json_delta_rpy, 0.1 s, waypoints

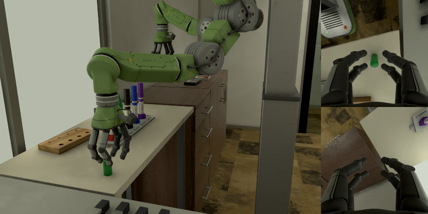R 442 -351 240, 0 0 -100, 50 87 0, 31, tips 19 -24 147, 18 24 146, -18 23 147, -18 -23 146. L 323 457 59, 0 0 -100, 26 97 0, 35, tips 19 26 147, 18 -25 147, -18 -25 146, -18 25 146. Base. Camera -64 1125 398, 32 -91 -25, -94 -33 -2

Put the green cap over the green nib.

{"right": {"position": {"x": -0.4, "y": -0.4, "z": -0.2}, "rotation": {"roll": 0.0, "pitch": -0.1, "yaw": -0.8}, "thumb": {"thumb_x": 0.0, "thumb_y": 0.6, "thumb_z": -0.8}, "index": {"index_x": 0.0, "index_y": 0.3, "index_z": 0.1}, "middle": {"middle_x": 0.0, "middle_y": -0.3, "middle_z": 0.1}, "ring": {"ring_x": 0.0, "ring_y": -0.3, "ring_z": 0.1}}, "left": {"position": {"x": 0.4, "y": -0.2, "z": -9.7}, "rotation": {"roll": 0.1, "pitch": -0.1, "yaw": 0.0}, "index": {"index_x": 0.0, "index_y": -0.5, "index_z": -0.1}, "middle": {"middle_x": 0.0, "middle_y": -0.1, "middle_z": 0.0}, "ring": {"ring_x": 0.0, "ring_y": 0.1, "ring_z": 0.0}}, "base": {"forward": 0.1, "left": 0.4, "turn_left": 0.0}}
